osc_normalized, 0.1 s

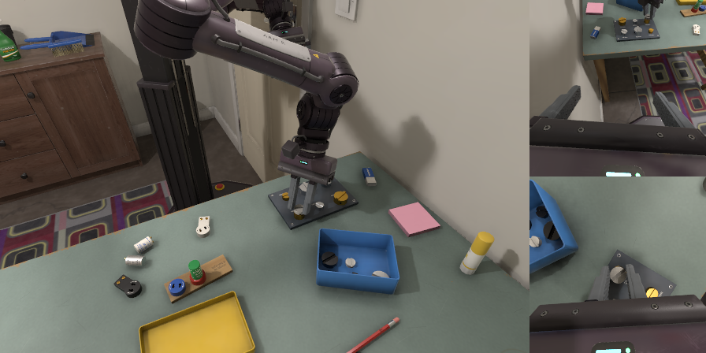R 429 -410 42, -9 -35 -93, -97 26 0, 24. L 327 13 176, 38 -65 -66, -88 -47 -4, 110. Camera 512 -910 548, -23 73 -64, 96 26 -5

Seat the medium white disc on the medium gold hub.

[-0.003, 0.002, -0.002, 0.000, 0.000, 0.000, 1.00, 0.000, 0.000, 0.000, 0.000, 0.000, 0.000, -1.00]
